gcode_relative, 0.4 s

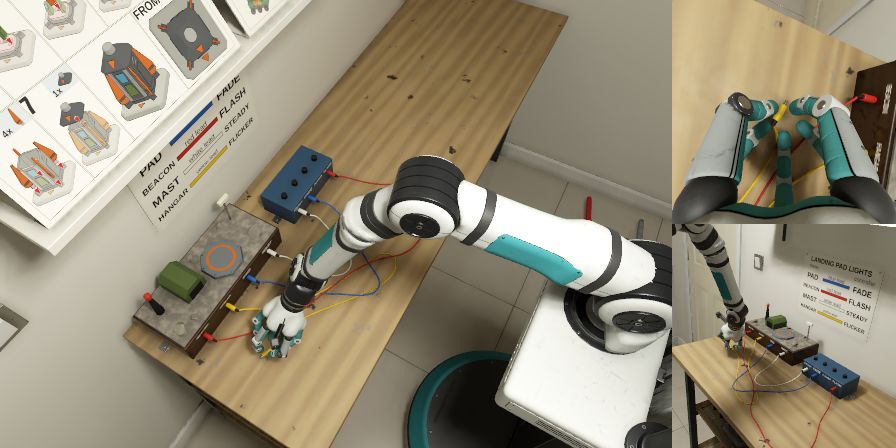R 641 275 44, 20 53 -83, 80 -58 -18, 33, tips 0 -24 146, 23 -7 147, 14 20 146, -14 20 146, -24 -8 146. Base. Camera 265 502 1190, 31 -44 -84, -85 -52 -4

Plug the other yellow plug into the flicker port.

G91 G1 X2.8 Y7.4 Z-16.6 A0.0 B0.0 C0.0 S31.4
M100 (thumb) 0.0 -1.5 1.3
M100 (index) 2.9 -1.1 1.9
M100 (middle) 1.1 2.2 1.9
M100 (ring) -1.1 2.3 1.9
M100 (little) -0.9 -0.1 1.4
